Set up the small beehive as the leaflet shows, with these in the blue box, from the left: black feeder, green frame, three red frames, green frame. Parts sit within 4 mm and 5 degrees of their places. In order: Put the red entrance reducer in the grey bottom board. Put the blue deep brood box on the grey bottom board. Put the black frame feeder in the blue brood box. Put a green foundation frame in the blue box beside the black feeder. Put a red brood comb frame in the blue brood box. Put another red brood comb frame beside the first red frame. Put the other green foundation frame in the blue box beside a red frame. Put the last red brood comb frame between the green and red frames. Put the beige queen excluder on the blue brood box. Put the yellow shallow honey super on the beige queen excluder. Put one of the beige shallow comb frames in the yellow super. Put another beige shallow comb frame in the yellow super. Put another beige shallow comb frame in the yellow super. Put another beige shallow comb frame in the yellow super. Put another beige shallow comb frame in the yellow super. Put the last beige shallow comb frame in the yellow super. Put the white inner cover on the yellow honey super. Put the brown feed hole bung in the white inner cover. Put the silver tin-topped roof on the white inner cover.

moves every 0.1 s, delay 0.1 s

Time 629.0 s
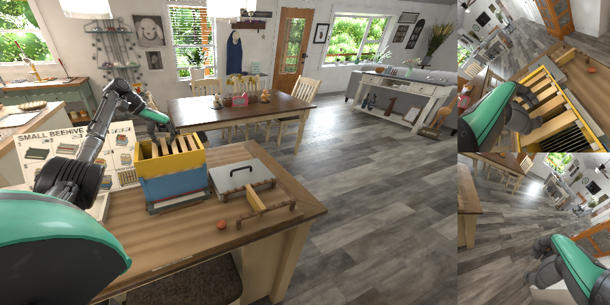C532 R634535255500600500551500586034t515522624i521572625m504572625r487572622l473574609e609527160 L437579402501600496407499462024t515473624i524433625m506434625r490460564l479461557e421559321 E531532

L500488499l500500502
L500494500
hold
Ll501500501
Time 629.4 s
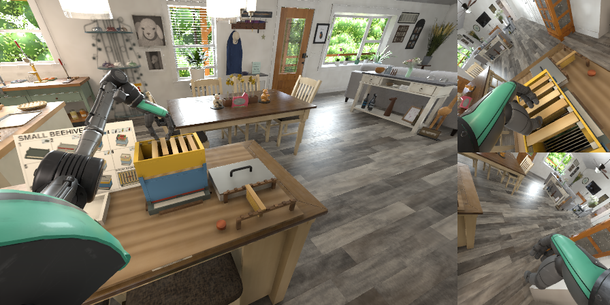C532 R634535255500600500551500586034t515522624i521572625m504572625r487572622l473574609e609527161 L437574402501600496407499462024t515473624i524433625m506434625r490460566l478461559e422557322 E531532

hold
hold
L500506499501500500500
L499513499502501500500
L499516499503501501500
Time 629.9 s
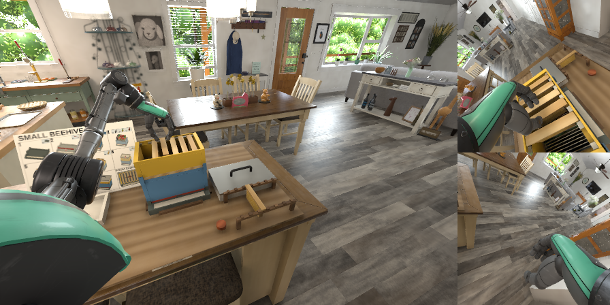C532 R634535255500600500551500586034t515522624i521572625m504572625r487572622l473574609e609527161 L437577402500600498407500463024t515473624i524433625m506434625r490460566l479461559e421559321 E531532

L500515499
L500512500501500500500
L500508500
L500504500
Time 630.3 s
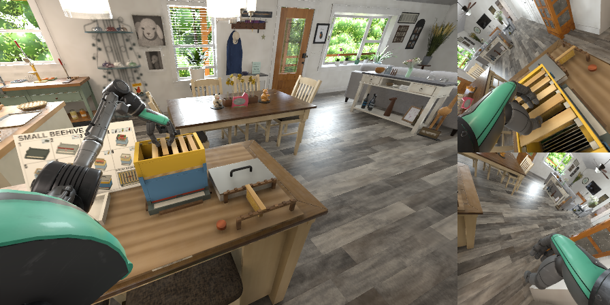C532 R634535255500600500551500586034t515522624i521572625m504572625r487572622l473574609e609527160 L437583402500600500407500463024t515473624i524433625m506434625r490460566l479461559e420563319 E531532

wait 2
Lt500497500i500502500m500502500
Lt500495500i500504500m500504500
Li500504500m500504500
Lt500496500i500504500m500504500
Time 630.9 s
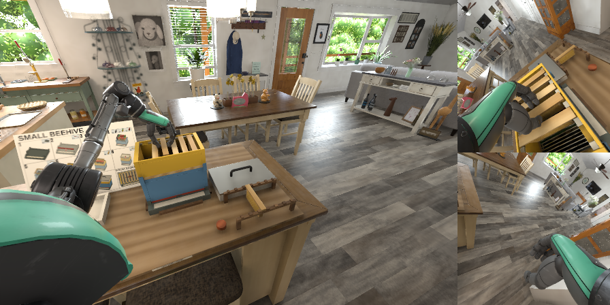C532 R634535255500600500551500586034t515522624i521572625m504572625r487572622l473574609e609527161 L437583402500600500407500463019t515470624i524436625m506436625r490460566l479461559e420563319 E531532

Lt500497499i499501500m500501500r500500499l500500499
Lr500500497l500500498
Lt500494498i499502499m500502499l500500497
Lt501495499m500503499r500500497
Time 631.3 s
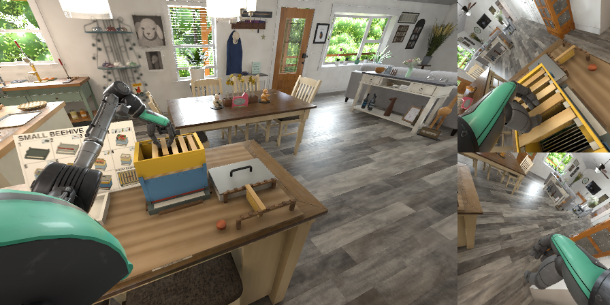C532 R634535255500600500551500586034t515522624i521572625m504572625r487572622l473574609e609527161 L437583402500600500407500463017t515469624i523436625m506437626r490460564l479461558e420563319 E531532

Lr500499498l500499498
Lr500499498
Lt500496499i500502500
hold
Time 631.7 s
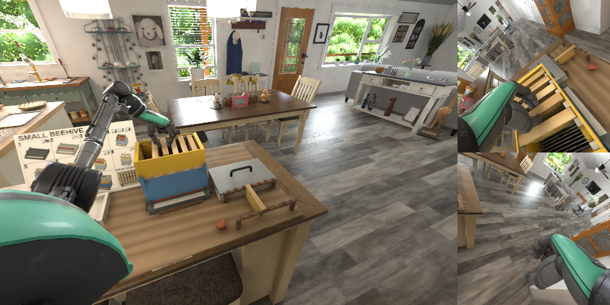C532 R634535255500600500551500586034t515522624i521572625m504572625r487572622l473574609e609527161 L437583402500600500407500463016t515469624i523437625m506437625r490459562l478460556e420563319 E531532

L500501500
L500502500500501500500
L501503500500505500500
L502504500500509500500
